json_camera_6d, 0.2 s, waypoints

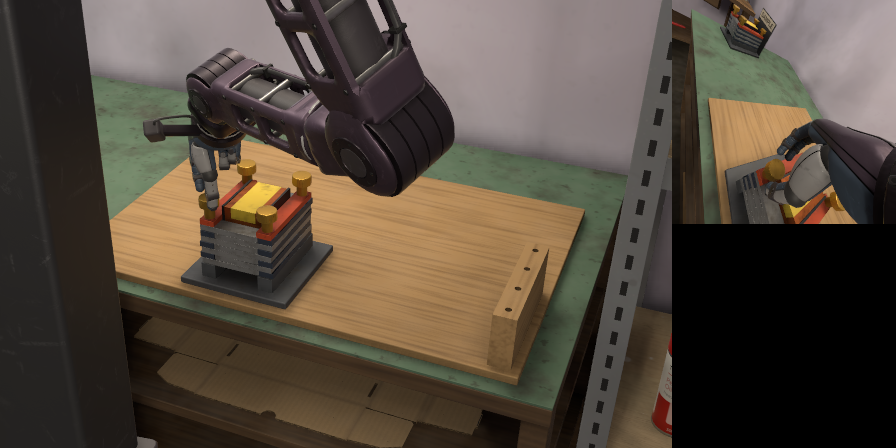R -157 -39 1159, -1 86 51, -26 -49 83, 36, tips 11 15 104, 19 62 105, 4 64 105, -8 35 49, -19 34 45. Base. Camera 700, 1 -86 -51
{"arm": {"position": [-0.157, -0.039, 1.159], "rotation": [-0.965, 0.122, -0.232, -0.261, -0.494, 0.829], "gripper": 0.036, "thumb": [0.011, 0.015, 0.104], "index": [0.019, 0.062, 0.105], "middle": [0.004, 0.064, 0.105], "ring": [-0.008, 0.035, 0.049], "little": [-0.019, 0.034, 0.045]}, "base": [0.000, 0.000, 0.000]}

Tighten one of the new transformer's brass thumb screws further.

{"arm": {"position": [-0.157, -0.048, 1.153], "rotation": [-0.965, 0.122, -0.232, -0.262, -0.493, 0.830], "gripper": 0.037, "thumb": [0.013, 0.015, 0.104], "index": [0.020, 0.065, 0.106], "middle": [0.005, 0.064, 0.105], "ring": [-0.008, 0.035, 0.053], "little": [-0.019, 0.034, 0.048]}, "base": [0.000, 0.000, 0.000]}
